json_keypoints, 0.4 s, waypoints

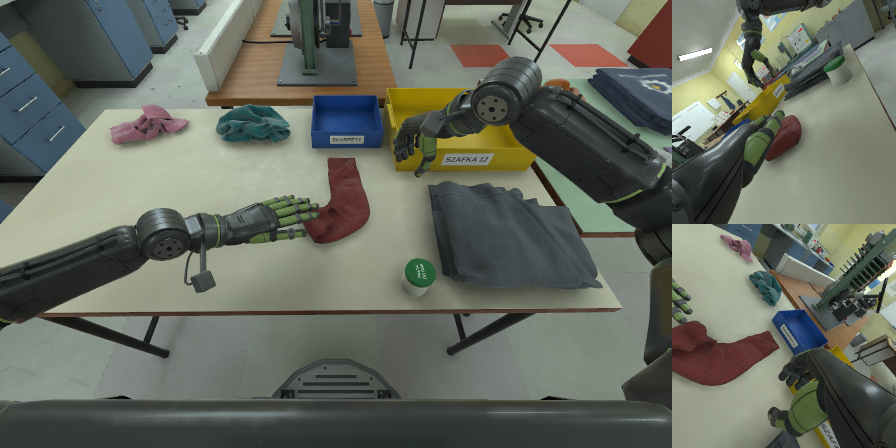R 524 -156 141, 0 1 -100, 86 50 1, 40, tips 15 19 124, 21 74 125, 4 74 125, -13 75 122, -28 77 109. L 396 119 28, 19 -31 -93, -48 80 -36, 29, tips 55 -104 74, 26 -143 97, 4 -154 102, -17 -145 97, -40 -123 85. Base. Head 0 54. Camera 94 1 515, 59 0 -81, 0 -100 0
{"right": {"points": [524.0, -157.3, 260.6, 498.1, -170.9, 140.4, 550.1, -140.7, 140.8], "thumb": [15.2, 19.3, 124.2], "index": [21.2, 74.5, 125.3], "middle": [3.8, 74.3, 125.5], "ring": [-12.7, 74.9, 121.5], "little": [-27.9, 77.1, 109.3]}, "left": {"points": [373.6, 155.7, 139.9, 384.0, 138.4, 19.0, 407.8, 99.0, 36.8], "thumb": [55.4, -104.2, 74.2], "index": [26.4, -143.5, 97.1], "middle": [4.4, -153.5, 101.8], "ring": [-17.5, -145.0, 97.2], "little": [-39.9, -123.1, 85.2]}, "base": [0.0, 0.0, 0.000], "head": [0.001, 0.943]}

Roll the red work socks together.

{"right": {"points": [524.5, -158.1, 260.2, 498.5, -171.7, 139.9, 550.7, -141.3, 140.4], "thumb": [15.3, 19.1, 124.2], "middle": [3.9, 74.8, 125.4], "little": [-27.8, 77.3, 109.3]}, "left": {"points": [421.7, 102.1, 195.8, 437.2, 78.9, 76.5, 461.3, 41.3, 97.1], "thumb": [55.3, -104.5, 74.3], "index": [26.5, -142.7, 97.9], "middle": [4.3, -153.6, 101.7], "ring": [-17.4, -145.1, 97.1], "little": [-39.9, -122.4, 85.2]}}
